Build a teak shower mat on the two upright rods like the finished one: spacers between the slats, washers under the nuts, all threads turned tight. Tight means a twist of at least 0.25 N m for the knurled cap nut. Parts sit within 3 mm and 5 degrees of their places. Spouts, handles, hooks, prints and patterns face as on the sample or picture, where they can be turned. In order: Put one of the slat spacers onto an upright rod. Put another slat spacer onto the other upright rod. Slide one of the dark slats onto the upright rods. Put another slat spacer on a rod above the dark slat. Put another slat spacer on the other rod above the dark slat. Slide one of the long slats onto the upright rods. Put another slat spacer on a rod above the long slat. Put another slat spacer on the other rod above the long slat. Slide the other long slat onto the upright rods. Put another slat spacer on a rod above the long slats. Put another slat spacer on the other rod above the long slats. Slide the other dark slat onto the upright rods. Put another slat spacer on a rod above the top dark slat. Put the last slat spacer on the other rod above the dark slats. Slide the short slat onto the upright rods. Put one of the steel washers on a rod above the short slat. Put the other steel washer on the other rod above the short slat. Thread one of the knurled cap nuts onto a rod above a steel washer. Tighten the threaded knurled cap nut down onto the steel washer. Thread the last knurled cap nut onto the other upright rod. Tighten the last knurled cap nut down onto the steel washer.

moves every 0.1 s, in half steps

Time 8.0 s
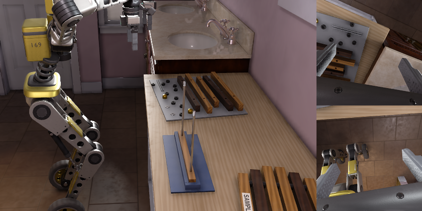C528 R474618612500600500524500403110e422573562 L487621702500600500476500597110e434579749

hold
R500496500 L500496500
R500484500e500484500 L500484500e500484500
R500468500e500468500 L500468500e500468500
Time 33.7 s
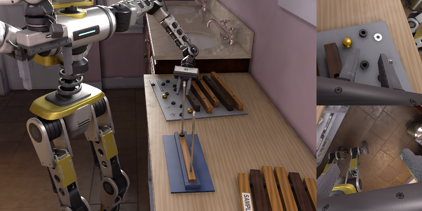C528 R434591454500600500438500421110e363545464 L529679620480571432404500528033e494586673

hold
L500518500
L500538500
L503550500
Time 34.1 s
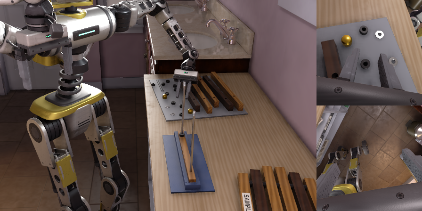C528 R434591454500600500438500421110e363545464 L529684620480571432404500528033e497588671

L501552498e550512472
L500542500e543508475
L499530502e529508481
L500516500e514506491
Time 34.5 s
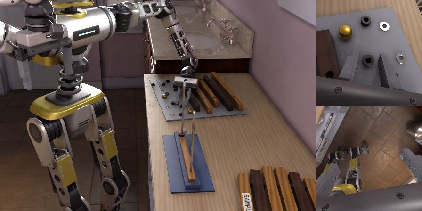C528 R434591454500600500438500421110e363546464 L529692620480571432404500528033e505590666

L500506500e506502495
hold
hold
hold
L500500500500500500481
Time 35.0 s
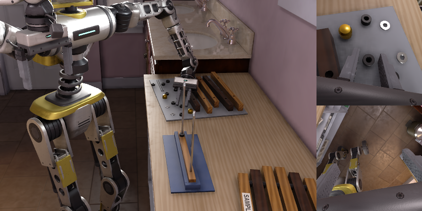C528 R434591454500600500438500421110e363545464 L529693620480571432404500528033e506590665

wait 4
L500500500500500500492
hold
hold
L500480500
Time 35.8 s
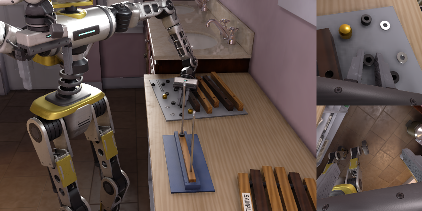C528 R434591454500600500438500421110e363545464 L529693620480571432404500528019e506590665

Re499500502 L501460496e474478518
L503444480500502500500
L506442458500506500500
L513474428500510500500
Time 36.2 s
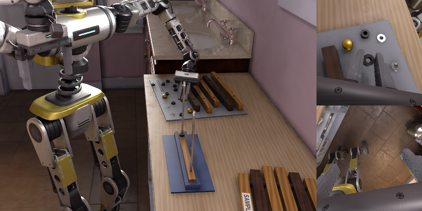C528 R434591454500600500438500421110e363545464 L530682616479571433405500530019e500586669

L516512407499512502500
L515528395499514502500
L515524395500514500500
L514514393501514498500
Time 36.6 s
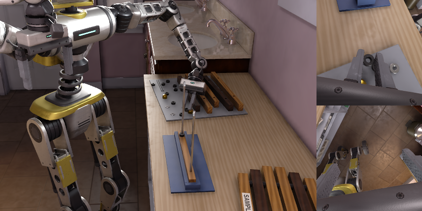C528 R434591454500600500438500421110e363545464 L533686594472571435408499539019e512593660

L515504392501512498500
L513494391498512499500
L512484392498512499500
L510472396500510500500e542504439
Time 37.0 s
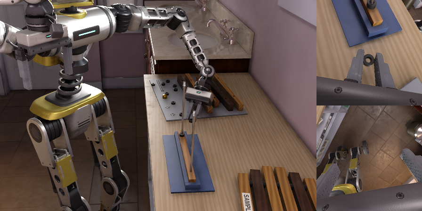C528 R434591454500600500438500421110e363545464 L536685570466571438412500548019e522599648

L507464399500510500500e540500435
L505454402500510500500
L504446406500508500500
L504436411500506500500
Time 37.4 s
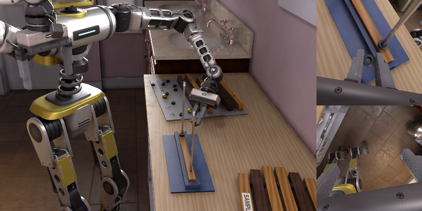C528 R434591454500600500438500421110e363545464 L537675549462571441416500554019e530598635

L501430414500506500500
L500426418500506500500
L500422423498506499500
L499418427498506499500e515464449
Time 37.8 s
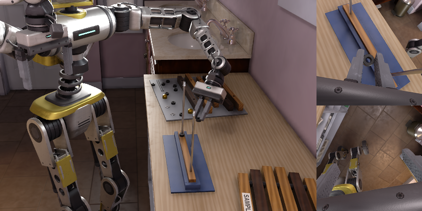C528 R434591454500600500438500421110e363545464 L538659531459571442418500558019e534593624

L498416429500504500500
L499416427500504500500
L499416427500504500500
L499416430500504500500
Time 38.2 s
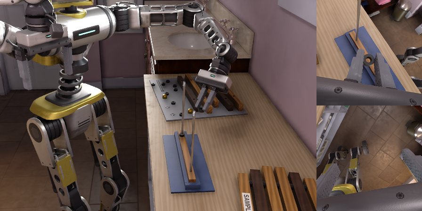C528 R434591454500600500438500421110e363545464 L537641515457571444421500561019e536585612

L498418432499504502500
L497430440499504502500
L498444452500504500500
L500460466
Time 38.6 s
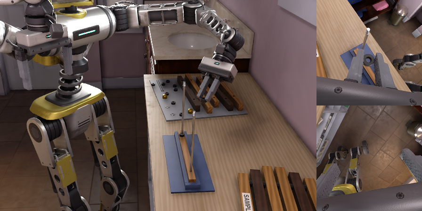C528 R434591454500600500438500421110e363545464 L537625502455571445423500563019e536580599

L499474477e495482476
L500486490
L501494496
hold
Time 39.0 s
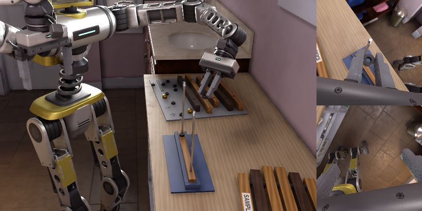C528 R434591454500600500438500421110e363545464 L537621499455571445423500563019e535577596

hold
hold
L489508487
L476514472
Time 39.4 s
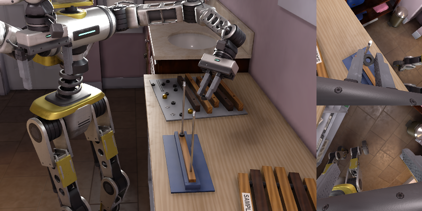C528 R434591454500600500438500421110e363545464 L536622497455571445423500563019e535578595

L466518462
L464520461
L473518470
L483514480
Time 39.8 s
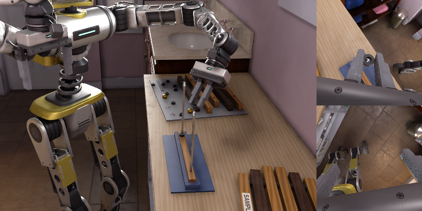C528 R434591454500600500438500421110e363545464 L529626490455571446423500563019e534579589

L493512490
L496514495
L500516500
L502520501
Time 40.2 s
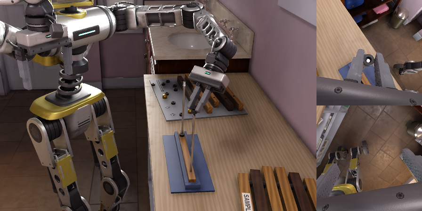C528 R434591454500600500438500421110e363545464 L528629489455571445423500563019e534581588

L502536501
L500556500
L500576500
L500586500
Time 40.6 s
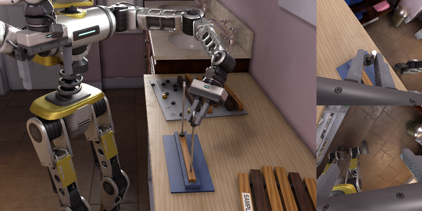C528 R434591454500600500438500421110e363545464 L528643489455571445423499563019e534587587

L500592500e495542486
L500592500
L500592500
L500592500
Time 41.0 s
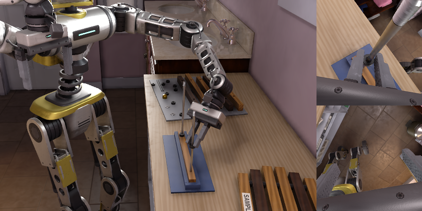C528 R434591454500600500438500421110e363545464 L528663489455571446423499563019e533598584

L500590500
L500586500
L500574500
L500558500
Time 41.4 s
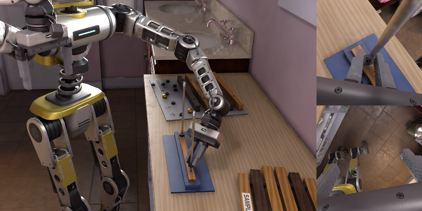C528 R434591454500600500438500421110e363545464 L528680489455571446423499563019e528610579

L500540500
L500526500
L500512500
L500504500
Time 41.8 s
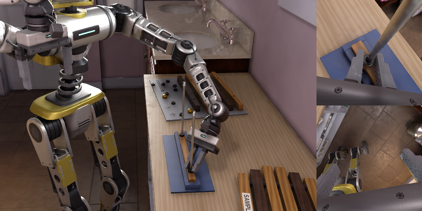C528 R434591454500600500438500421110e363545464 L528685489455571445423500563019e526614577

hold
hold
L499504502500500500515
hold
hold
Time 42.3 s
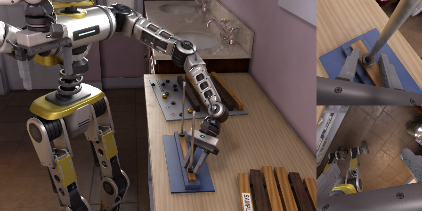C528 R434591454500600500438500421110e363545464 L528685489455571445423500563034e526614578

hold
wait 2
L512490511500500500496
L523480527
L533472549500496500500
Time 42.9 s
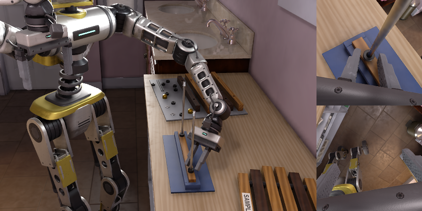C528 R434591454500600500438500421110e363545464 L531683492455571445423500563030e528612580

L539472568500490500500
L539482586501482498500e533466596
L534494595501476498500e525466605
L533498601504472498500
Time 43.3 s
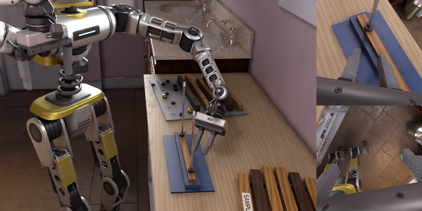C528 R434591454500600500438500421110e363545464 L539679509463571440415500553030e534606600

L533500601507474498500
L533500601510476497500
L534500602511476495500
L535498600512478497500
